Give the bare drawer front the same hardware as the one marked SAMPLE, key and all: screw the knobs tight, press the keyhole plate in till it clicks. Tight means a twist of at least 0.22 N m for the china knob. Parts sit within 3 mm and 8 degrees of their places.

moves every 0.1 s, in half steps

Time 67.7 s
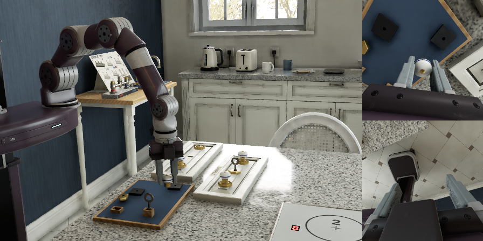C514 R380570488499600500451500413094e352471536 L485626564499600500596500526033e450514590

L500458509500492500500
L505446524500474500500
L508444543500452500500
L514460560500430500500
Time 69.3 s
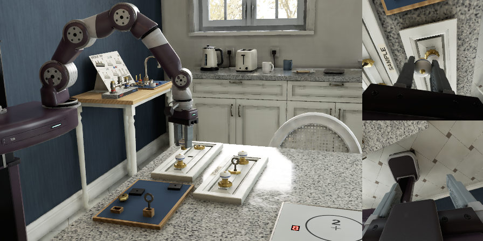C514 R380570489499600500451500413094e353471536 L498614616500600500424500565033e454503623

L519498578502408499500
L519498578502408499500
L518498576502408499500
L516498577502410499500
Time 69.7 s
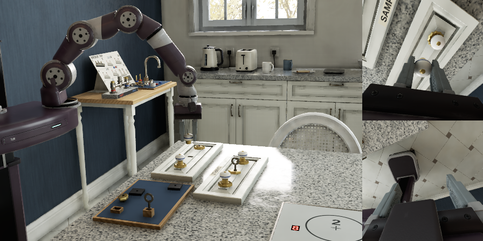C514 R380570489499600500451500413094e353471536 L503614634499600499400499493033e456505632

L517496579502410499500
L517498579502408499500
L517498579504408498500
L520498580504410498500
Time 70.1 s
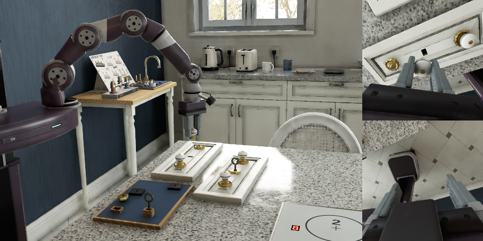C514 R380570489499600500451500413094e353471536 L507614649499600499422499438033e457509642

L519498578502410499500
L517500579502410499500
L516506577502412499500
L514524564504426498500
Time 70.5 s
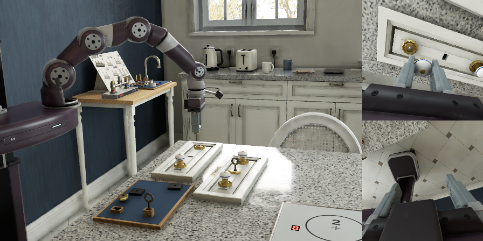C514 R380570489499600500451500413094e353471536 L512614669499600499486499401033e459515651

L511542548504444498500
L506546526502468499500
L502540508
L498522501502498499500
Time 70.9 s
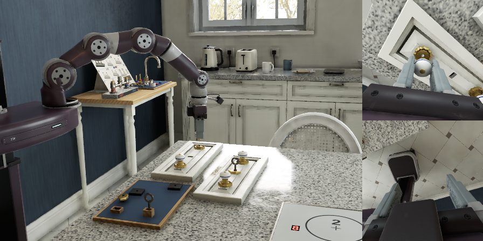C514 R380570489499600500451500413094e353471536 L514624675499600500514500401033e462525656

hold
hold
hold
hold
hold
